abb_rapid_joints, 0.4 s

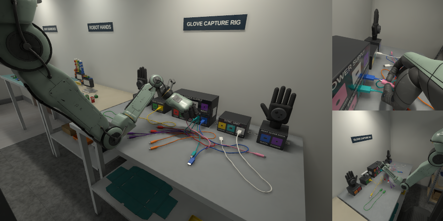R joints 3 24 100 -49 -100 87, 666 -193 70, 40 -22 -89, -21 -97 14, 0, tips 22 44 128, 25 67 131, 8 54 76, -14 52 67. Torso joints 507. Base. Camera -70 -559 467, 74 53 -40, 59 -81 1
MoveAbsJ [2.5,24.3,100.4,-49.3,-99.9,86.7], vmax, fine, tool0;
g_MoveTo 0.0;
Set_thumb [22.0,43.8,128.4];
Set_index [25.0,66.6,131.0];
Set_middle [8.1,53.6,76.0];
Set_ring [-13.6,51.7,67.1];
Set_torso [507.1];
Set_base [0.0,0.0,0.0];

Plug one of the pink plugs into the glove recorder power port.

MoveAbsJ [-2.1,22.8,95.9,-49.2,-95.6,90.5], vmax, fine, tool0;
Set_thumb [26.0,61.8,118.4];
Set_index [29.0,48.6,118.0];
Set_middle [8.1,53.7,75.9];
Set_ring [-13.5,51.5,66.8];
Set_base [0.1,0.0,0.0];
